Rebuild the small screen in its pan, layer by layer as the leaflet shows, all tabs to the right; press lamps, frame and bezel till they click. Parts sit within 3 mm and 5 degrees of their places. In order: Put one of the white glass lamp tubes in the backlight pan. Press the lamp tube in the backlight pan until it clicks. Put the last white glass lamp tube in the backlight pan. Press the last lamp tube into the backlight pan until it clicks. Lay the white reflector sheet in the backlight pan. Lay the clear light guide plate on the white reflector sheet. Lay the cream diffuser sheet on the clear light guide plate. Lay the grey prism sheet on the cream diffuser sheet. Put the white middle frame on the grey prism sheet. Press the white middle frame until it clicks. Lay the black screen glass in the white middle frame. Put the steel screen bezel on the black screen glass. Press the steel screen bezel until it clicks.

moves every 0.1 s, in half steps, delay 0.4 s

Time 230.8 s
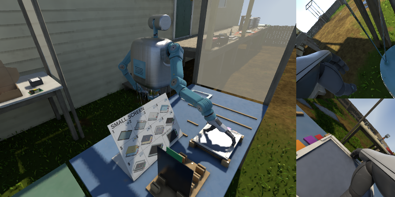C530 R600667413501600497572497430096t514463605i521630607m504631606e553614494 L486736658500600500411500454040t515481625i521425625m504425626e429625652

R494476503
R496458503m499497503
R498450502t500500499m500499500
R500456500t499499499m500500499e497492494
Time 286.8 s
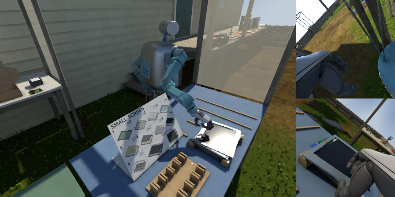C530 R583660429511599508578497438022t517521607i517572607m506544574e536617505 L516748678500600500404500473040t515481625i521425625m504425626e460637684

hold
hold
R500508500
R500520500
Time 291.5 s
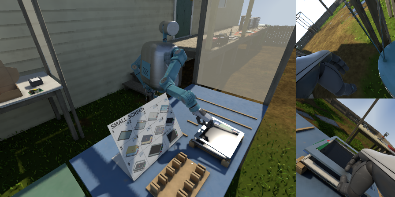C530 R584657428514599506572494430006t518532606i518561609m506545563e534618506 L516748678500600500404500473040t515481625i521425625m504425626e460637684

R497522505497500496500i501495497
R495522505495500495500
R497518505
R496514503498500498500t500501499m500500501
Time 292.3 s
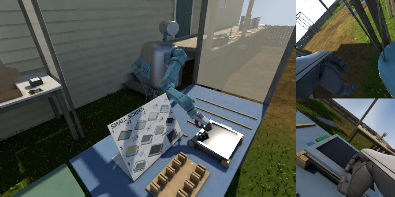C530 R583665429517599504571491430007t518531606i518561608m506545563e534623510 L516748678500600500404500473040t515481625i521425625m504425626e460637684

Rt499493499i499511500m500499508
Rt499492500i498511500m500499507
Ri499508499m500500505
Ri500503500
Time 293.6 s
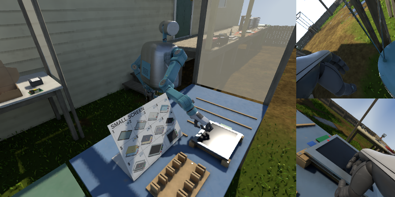C530 R583663429517598503571490430022t516521606i517573607m506543574e533622510 L516748678500600500404500473040t515481625i521425625m504425626e460637684

R556488449497500517500
R549490457497500515500
R540490464496500513500
R523494480
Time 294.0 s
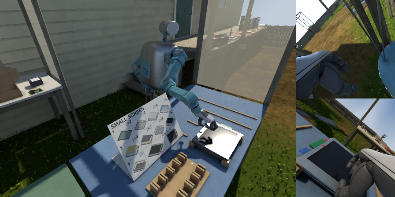C530 R590658423511599501571493430022t516521606i517573607m506543574e541616502 L516748678500600500404500473040t515481625i521425625m504425626e460637684

hold
hold
hold
hold
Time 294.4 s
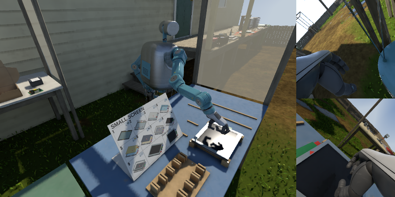C530 R600656414501600500572499431022t516521606i517573607m506543574e553609495 L516748678500600500404500473040t515481625i521425625m504425626e460637684

Rt500496505i499507504m500501504
Rt501481514i500526508m499510522
Rt501463512i502545503m497545539
Rt498451498i504544496m498577530
Rt496461488i505529493m499576510
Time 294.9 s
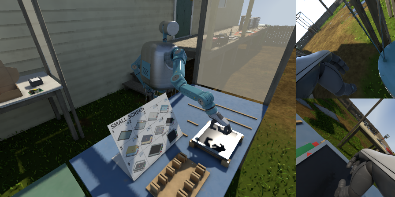C530 R600656414501600499572499430022t516521606i517573607m506543575e553609495 L516748678500600500404500473040t515481625i521425625m504425626e460637684

Rt498478487i503515494
hold
Rt501497496
R500504500m500501499
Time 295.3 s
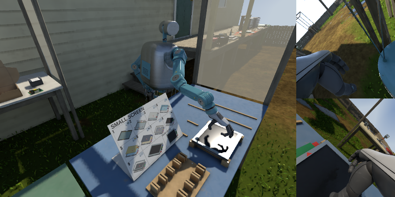C530 R600656414501600499572499430096t516478618i519620611m504599616e553609495 L516748678500600500404500473040t515481625i521425625m504425626e460637684

R500522498t500499499
R502540498500502500500
R502542500
R500536500
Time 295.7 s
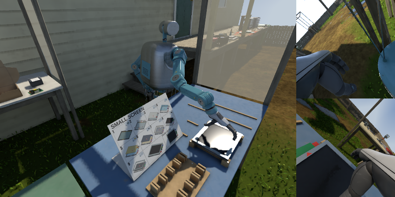C530 R600656414501600499572499430096t515464607i521630607m504630609e553609495 L516748678500600500404500473040t515481625i521425625m504425626e460637684

R500528500
R502522500
R500520500
R500526500
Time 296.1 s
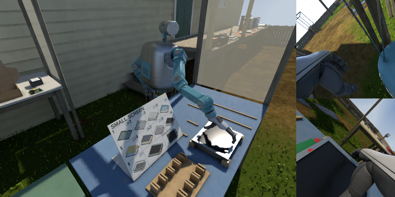C530 R600663414501600499571499430096t515464606i521630607m504630608e555612496 L516748678500600500404500473040t515481625i521425625m504425626e460637684

R500534500
R498540500
Rt501502502i501500500m501500502
R498534500m502500503
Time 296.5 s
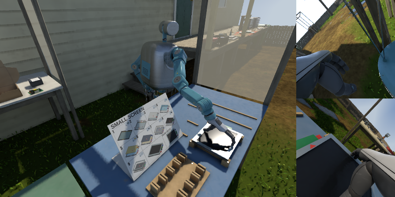C530 R600666414501600498571498430096t515463605i521630607m503630607e557613496 L516748679500600500404500473040t515481625i521425625m504425626e460637684

R498518500t502502503
R498498500
R500478500t502502503m502499503
R500460500t501502502
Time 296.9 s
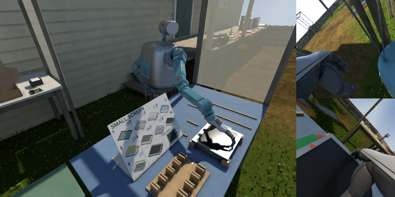C530 R600666414501600498571498430096t514463605i521630607m503631606e557613496 L516748679500600500404500473040t515481625i521425625m504425626e460637684

R500452502t499500500m500499500
R498458500t499499499m499500499
R500476498
R500490500
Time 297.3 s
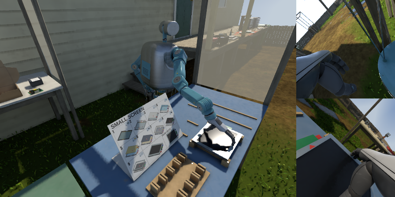C530 R600663414500600499571499430096t516464607i522630607m505631609e555611496 L516748678500600500404500473040t515481625i521425625m504425626e460637684

hold
Rm500500499
R498498500
R491480508
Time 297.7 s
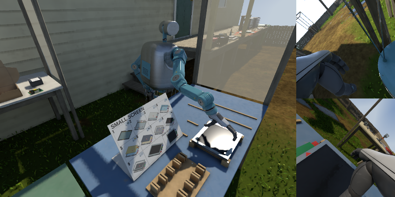C530 R600656414501600499571499430096t515464607i522630607m504630609e553609495 L516748678500600500404500473040t515481625i521425625m504425626e460637684

R481458520e467506510
R471436530e466516514
R466426535e466514514
R464420535e468508514
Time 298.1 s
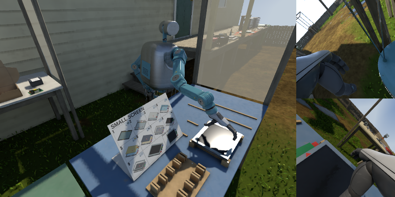C530 R599654414501600499571499430096t515464607i522630607m504630608e551609495 L516748678500600500404500473040t515481625i521425625m504425626e460637684

R464422535e475502509
R468436528
R479452520
R488474512
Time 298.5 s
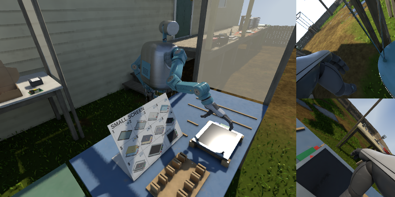C530 R592639421501600498571498430096t515464607i522630607m504630608e544612499 L516748678500600500404500473040t515481625i521425625m504425626e460637684

R497490505
hold
hold
hold
